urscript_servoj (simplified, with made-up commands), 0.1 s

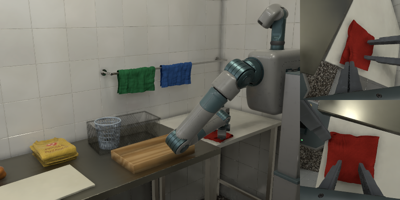R joints 73 25 -101 112 68 -79 -10, 487 -63 42, 0 0 -100, 98 19 0, 49. L joints 25 35 -78 136 3 -69 133, 396 -2 38, 49 -51 -71, 49 -51 71, 1. Torso joints 885. Base. Camera -841 1286 710, 83 -51 -24, -53 -85 -2
right: servoj([1.2780, 0.4340, -1.7696, 1.9463, 1.1909, -1.3837, -0.1811])
right: rq_move(158)
left: servoj([0.4414, 0.6183, -1.3661, 2.3722, 0.0489, -1.2078, 2.3188])
left: rq_move(252)
set_torso([0.885])
set_base([0.000, 0.000, 0.0000])

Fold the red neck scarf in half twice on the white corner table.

right: servoj([1.2723, 0.4327, -1.7730, 1.9416, 1.1844, -1.3794, -0.1821])
left: servoj([0.4486, 0.6382, -1.3697, 2.3658, 0.0536, -1.1839, 2.3247])
left: rq_move(255)
set_base([0.000, 0.000, 0.0001])
